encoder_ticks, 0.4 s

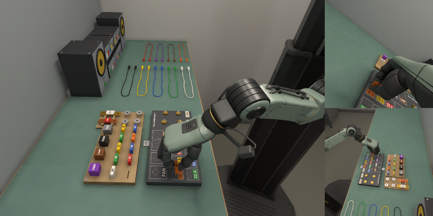R joints 45 -4 115 -15 -74 22, 390 -363 64, 2 -5 -100, 37 -93 6, 3, tips 19 46 148, 30 67 150, 7 68 149, -13 52 67. Torso joints 754. Base. Camera 692 -286 525, -72 -29 -63, -39 92 2
2564,2006,3352,1877,1211,2302,3,19,46,148,30,67,150,7,68,149,-13,52,67,754,0,0,2048

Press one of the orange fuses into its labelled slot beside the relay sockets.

2564,2005,3349,1878,1213,2302,0,21,63,141,29,58,147,7,60,145,-13,52,67,754,0,0,2048
